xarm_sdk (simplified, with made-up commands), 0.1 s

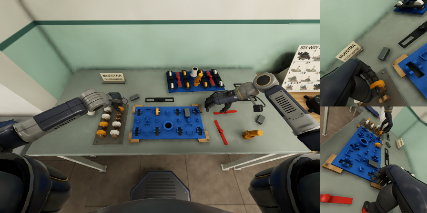R 454 -290 914, 0 3 -100, 19 98 3, 55, tips 15 12 124, 21 82 125, 4 81 125, -12 82 121, -27 84 109. L 489 229 892, 0 1 -100, -100 3 0, 12, tips 15 -31 124, 21 -58 126, 4 -59 125, -13 -52 122, -28 -54 110. Base. Head 0 55. Camera 106 0 1446, 57 0 -82, 0 -100 0
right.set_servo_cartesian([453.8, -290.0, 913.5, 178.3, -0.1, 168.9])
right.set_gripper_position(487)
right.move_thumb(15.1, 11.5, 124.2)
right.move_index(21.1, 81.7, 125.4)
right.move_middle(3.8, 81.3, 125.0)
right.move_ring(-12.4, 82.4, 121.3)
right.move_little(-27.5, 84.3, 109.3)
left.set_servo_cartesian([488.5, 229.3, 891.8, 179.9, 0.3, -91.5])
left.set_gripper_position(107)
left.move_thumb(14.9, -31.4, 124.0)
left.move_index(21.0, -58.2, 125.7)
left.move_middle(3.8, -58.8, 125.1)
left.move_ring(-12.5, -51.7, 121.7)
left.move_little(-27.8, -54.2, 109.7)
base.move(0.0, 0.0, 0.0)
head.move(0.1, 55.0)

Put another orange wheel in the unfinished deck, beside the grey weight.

right.set_servo_cartesian([448.8, -348.3, 912.9, 178.8, 0.0, 162.4])
right.set_gripper_position(489)
right.move_thumb(15.3, 11.1, 124.0)
right.move_index(21.1, 81.9, 125.3)
right.move_ring(-12.3, 82.5, 121.3)
right.move_little(-27.7, 84.0, 108.7)
left.set_servo_cartesian([488.4, 224.1, 914.3, 179.9, 0.3, -93.0])
left.set_gripper_position(0)
left.move_thumb(16.9, -51.4, 117.0)
left.move_index(20.0, -49.2, 121.7)
left.move_middle(3.8, -53.8, 123.0)
left.move_ring(-12.6, -54.5, 121.1)
left.move_little(-27.8, -55.9, 109.7)
base.move(-0.2, -0.2, 0.0)
head.move(0.0, 54.9)
